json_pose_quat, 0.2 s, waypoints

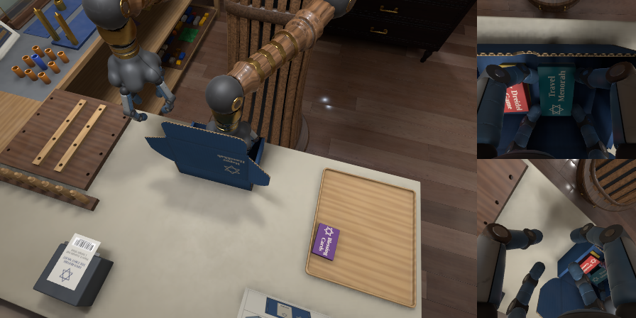R 481 -214 969, 0 0 -100, 7 100 0, 67, tips 0 -43 178, 44 0 179, 0 43 179, -43 0 179. L 514 30 836, 0 1 -100, -73 68 0, 77, tips 0 49 178, 47 -2 178, 2 -47 178, -47 2 178. Base. Camera 879 185 1555, -45 -16 -88, -31 95 -2
{"right": {"position": [0.481, -0.214, 0.969], "rotation": [0.001, 0.037, 0.999, -0.002], "gripper": 0.067, "thumb": [0.000, -0.043, 0.178], "index": [0.044, 0.000, 0.179], "middle": [0.000, 0.043, 0.179], "ring": [-0.043, 0.000, 0.179]}, "left": {"position": [0.514, 0.030, 0.836], "rotation": [0.002, -0.399, 0.917, 0.003], "gripper": 0.077, "thumb": [0.000, 0.049, 0.178], "index": [0.047, -0.002, 0.178], "middle": [0.002, -0.047, 0.178], "ring": [-0.047, 0.002, 0.178]}, "base": [0.000, 0.000, 0.000]}

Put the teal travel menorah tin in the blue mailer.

{"right": {"position": [0.480, -0.214, 0.969], "gripper": 0.068, "thumb": [0.000, -0.044, 0.178], "index": [0.043, 0.000, 0.179], "middle": [0.000, 0.044, 0.179]}, "left": {"position": [0.513, 0.031, 0.835], "rotation": [0.004, -0.399, 0.917, 0.001], "gripper": 0.075, "thumb": [0.000, 0.050, 0.178], "index": [0.048, -0.002, 0.178], "middle": [0.002, -0.048, 0.178], "ring": [-0.048, 0.002, 0.178]}}
